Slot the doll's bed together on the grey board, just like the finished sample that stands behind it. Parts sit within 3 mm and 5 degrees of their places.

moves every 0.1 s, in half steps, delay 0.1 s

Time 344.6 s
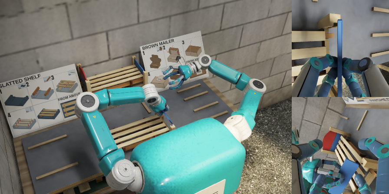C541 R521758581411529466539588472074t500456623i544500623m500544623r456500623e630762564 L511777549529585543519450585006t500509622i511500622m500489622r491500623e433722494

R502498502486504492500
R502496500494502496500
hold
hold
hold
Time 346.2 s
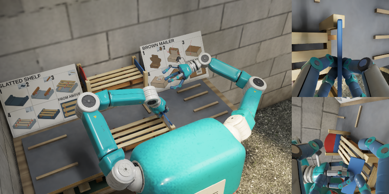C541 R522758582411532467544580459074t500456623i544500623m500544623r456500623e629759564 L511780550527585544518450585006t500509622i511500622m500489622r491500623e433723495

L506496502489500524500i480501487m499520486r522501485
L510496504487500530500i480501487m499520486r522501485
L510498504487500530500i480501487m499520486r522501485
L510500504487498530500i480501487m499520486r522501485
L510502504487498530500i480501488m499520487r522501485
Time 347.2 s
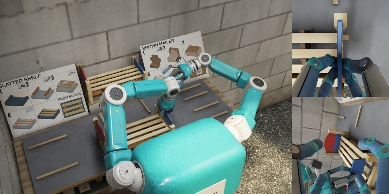C541 R522758582411532467544580459074t500456623i544500623m500544623r456500623e629759564 L514781551488596525533480592006t500508622i511500622m500489622r491500623e460718502

Lt500484490i476501483m499525482r527501480
Lt500488493i480501488m499520487r522501485
Li480501488m499520487r522501485
L500498500i480501488m499520487r522501485
L500500500i480501487m499520486r522501485
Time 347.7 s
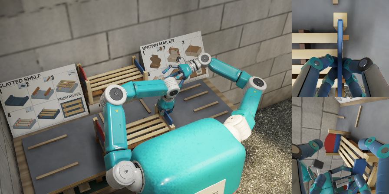C541 R522758582411532467544580459074t500456623i544500623m500544623r456500623e629759564 L514782551488596525533480592006t500509622i511500622m500489622r491500623e460719502

L500506500498500498500i480501487m499520486r522501485
L502514498i480501487m499520486r522501485
L502522498498500496500i480501487m499520486r522501485
L502528498i480501487m498520486r522501485
L500530500498500498500i480502487m498520486r522501485
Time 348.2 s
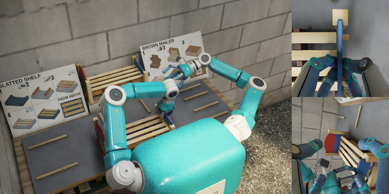C541 R522758582411532467544580459074t500456623i544500623m500544623r456500623e629759564 L514786552490597524532480593006t500509622i511500622m500489622r491500623e459721503

L502524498i480502487m498520486r522501485
L502518498i480502487m498520486r522502485
L502510498i480502487m498520486r522502485
L500504498i480502487m498520486r522502485
Li480502487m498520486r522502485
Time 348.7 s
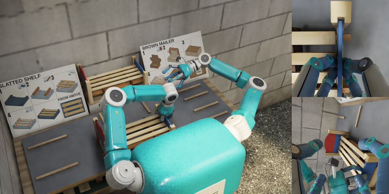C541 R522758582411532467544580459074t500456623i544500623m500544623r456500623e629759564 L514792552491597523532481593006t500509622i511500622m500489622r491500623e459724504

Li480502487m498520486r522502485
L502498500i480502487m498520486r522502485
Li480502487m498520486r522502485
R498496498502500500500t500496500i504500500m500504500r496500500 Li480502488m498520487r522502485
R486492494508494500500t500487500i512500500m500513500r487500500 Li480502488m498520487r522502485
R472484485514486502500t500483500i517500500m500518500r482500500 Li480502487m498520486r522502485
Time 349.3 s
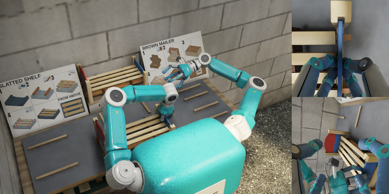C541 R521758582411532467544580460075t500456623i544500623m500544623r456500623e629759564 L514792552491597523532481593006t500509622i510500622m500489622r491500623e459724504

R451472474524476503500t500486500 Li480502487m498520486r522502485
R431460466534468503500 Li480502487m498520486r522502485
R411450457542460505500r497500500 Li480502487m498520486r522502485
R404446453548456506500m500501500 Li480502487m498520486r522502485
R400444451550456506500 Li480502488m498520487r522502485
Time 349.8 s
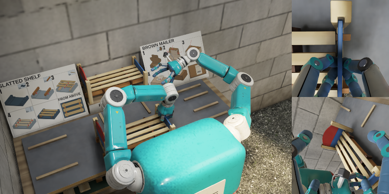C541 R506750575420540455547588493110t500438623i561500623m500561623r438500623e611756571 L514792552490597523532481593006t500509622i510500622m500489622r491500623e459724504

R400444451550456506500e364436501 L500498498t499486491i479502486m498522485r523502483
R402446451548456506500e362426483 Lt499487492i480502487m498520486r522502485
R404446451548456506500 Li480502487m498520486r522502485
R410448453544460505500 Li480502487m498520486r522502485
R421454459538466505500 Li480502488m498520487r522502485
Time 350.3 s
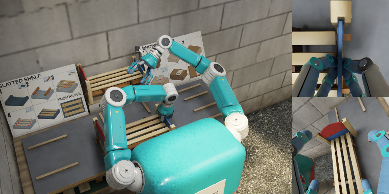C541 R480737562439560447533579551110t500438623i561500623m500562623r438500623e573739569 L514792552490597523532481593006t500509622i510500622m500489622r491500623e459724504

R443466470530474503500 Li480502488m498520487r522502485
R463476479520482503500 Li480502487m498520486r522502485
R482488491510492502500 Li480502487m498520486r522502485
R496494498 Li480502487m498520487r522502485
R502496500500502500500 Li480502487m498520486r522502485
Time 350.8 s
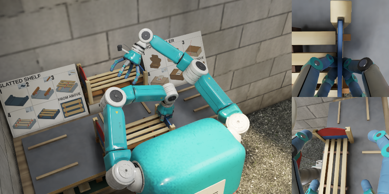C541 R466730554449570450518565574110t500438623i561500623m500562623r438500623e551727556 L514792552491597523532481593006t500509622i511500622m500489622r491500623e459724504

Li480502487m498520486r522502485
Li480502487m498520486r522502485
Li480502487m498520487r522502485
Li480502487m498520487r522502485
Li480502487m498520487r522502485
L502498496i480502487m498520487r522502485
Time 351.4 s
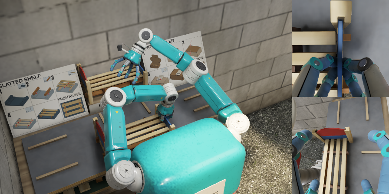C541 R466730555449570451518565574110t500438623i561500623m500562623r438500623e552727556 L514792552491597523532481593006t500509622i511500622m500489622r491500623e459724504

L502498494i480502487m498520487r522502485
L504498494i480502487m498520487r522502485
L504498494t499487493i480502487m498520487r522502485
L504498492t499487493i480502487m498520487r522502485
Lt499485491i477502485m498523484r525502482
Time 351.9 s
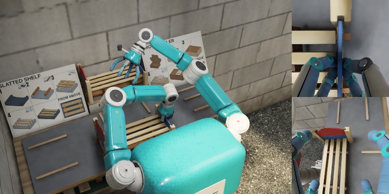C541 R466730555449570451518565574110t500438623i561500623m500562623r438500623e552727556 L514792551491597523532481593006t500509622i511500622m500489622r491500623e459724504

L502498496t499483489i475502482m498525481r527502479
L502498496t499481487i472502479m498528478r529502476
Lt499481487i472502479m498528478r529502476
Lt499482487i472502479m498528478r529502476
Lt499482487i472502479m498528478r529502476
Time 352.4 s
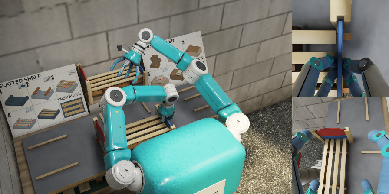C541 R466730555449570451518565574110t500438623i561500623m500562623r438500623e552727556 L515792550491597523532481593006t500508622i510500622m500489622r491500623e459724504

Lt499482488i472502479m498528479r529502477
Lt499486492i478502486m498522485r523501484
Lt500495498i492501496m499508496r509501496
Lt500501500i501500500m500499500r499500500
Lt500502500i502500500m500498500r498500500
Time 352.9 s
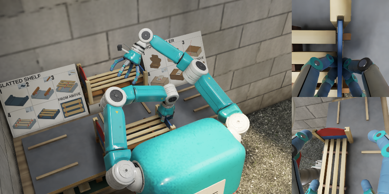C541 R466730555449570451518565574110t500438623i561500623m500562623r438500623e552727556 L515792550491597523532481593006t500509623i511500622m500489622r491500623e459724504

Lt500503500i503500500m500497500r497500500
L500498498t500504499i504500499m500496499r496500499
Lt500514500i513500500m500487500r485500500
Lt500515499i515500500m500485500r483500499
Lt500511500i510500501m500490501r488500500
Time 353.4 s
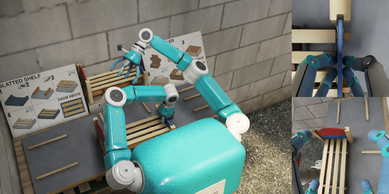C541 R466730555449570451518565574110t500438623i561500623m500562623r438500623e552727556 L515792550491597523532481593019t500515623i516500622m500483622r485500623e459724504

Lm500496501
Lt500501501r499500501
hold
hold
L500494498
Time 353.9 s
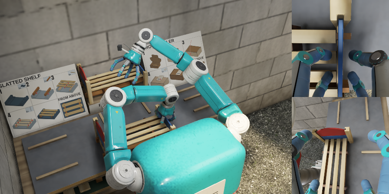C541 R466730555449570451518565574110t500438623i561500623m500562623r438500623e552727556 L515792550491597523532481593039t500526623i527500623m500474623r474500623e459724504

L500488498
L500474498
L496462498
L478456499504498502500
L454458498506498504500
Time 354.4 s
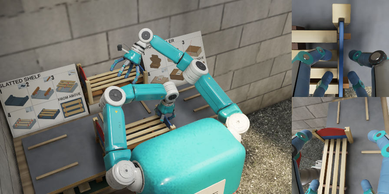C541 R466730555449570451518565574110t500438623i561500623m500562623r438500623e552727556 L514788550491597523532481593039t500526623i527500623m500474623r474500623e458722503

L426472497510500504500
L404486499512502504500e425478465
L394500498512500506500
L398506497514500506500
L420516497512500504500
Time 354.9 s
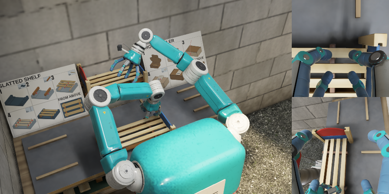C541 R466730555449570451518565574110t500438623i561500623m500562623r438500623e552727556 L493782550486594532533474591039t500526623i527500623m500474623r474500623e442716495

L442524498508500504500
L470530499
L490528500
L498522498
L502514498
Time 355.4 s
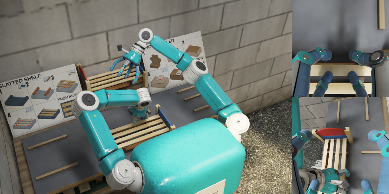C541 R466730555449570451518565574110t500438623i561500623m500562623r438500623e552727556 L479789550483591538534469589039t500526623i527500623m500474623r474500623e432718491

L502506498
hold
hold
hold
L502500498
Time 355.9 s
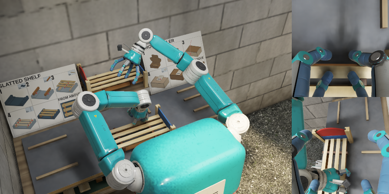C541 R466730555449570451518565574110t500438623i561500623m500562623r438500623e552727556 L479792550483591538534470589039t500526623i527500623m500474623r474500623e432720492

L502502498
L500502498
L500500500
L500500500
L502500498
